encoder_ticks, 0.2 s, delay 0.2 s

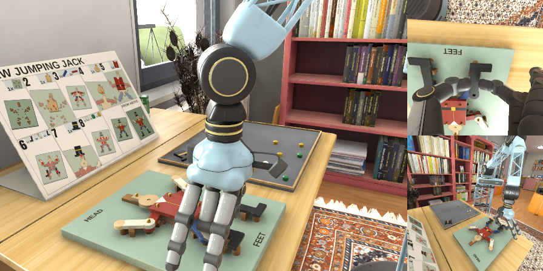R joints -23 57 -19 92 30 35 -59, 772 125 62, 1 1 -100, 68 73 2, 12, tips 0 -19 158, 30 115 164, 0 16 160, -30 116 164. Torso joints 661. Base. Camera 931 579 421, -25 -90 -35, -96 28 -1
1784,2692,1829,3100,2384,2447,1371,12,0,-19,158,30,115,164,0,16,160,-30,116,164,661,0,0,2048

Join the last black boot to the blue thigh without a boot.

1781,2702,1826,3092,2378,2453,1377,0,0,-17,157,30,116,164,0,14,159,-30,116,164,662,0,0,2048
